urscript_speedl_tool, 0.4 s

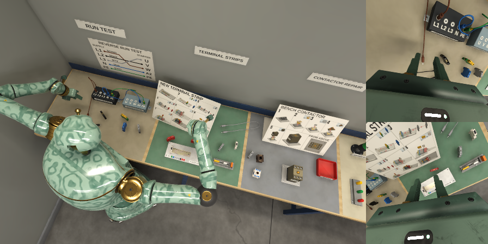R 122 1102 458, 10 93 37, 83 13 -55, 34. L -641 1245 731, 20 96 21, 97 -16 -18, 34. Base. Camera 1415, 3 91 42, 100 -4 0

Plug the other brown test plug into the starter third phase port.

speedl(in_tool([0.000, 0.000, 0.000, 0.00, 0.00, 0.00]), a=5) # right
rq_move(176) # right
speedl(in_tool([-0.089, 0.014, 0.118, 0.23, -1.18, -0.54]), a=5) # left
rq_move(176) # left
set_base([0.000, 0.000, 0.000])
